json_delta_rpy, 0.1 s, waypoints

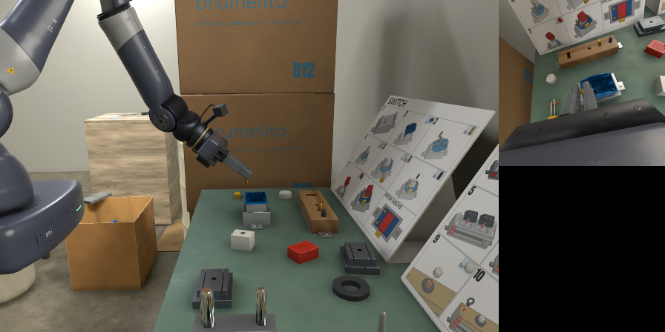R 521 206 101, 77 -2 -64, -3 -100 0, 9. Base. Camera 495 -627 329, 4 97 -25, 100 -4 -1

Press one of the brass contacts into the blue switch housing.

{"arm": {"position": {"x": 1.6, "y": 0.3, "z": -6.5}, "rotation": {"roll": 0.4, "pitch": 0.1, "yaw": 0.7}, "grip": 0.00}, "base": {"forward": -0.1, "left": 0.5, "turn_left": 0.0}}
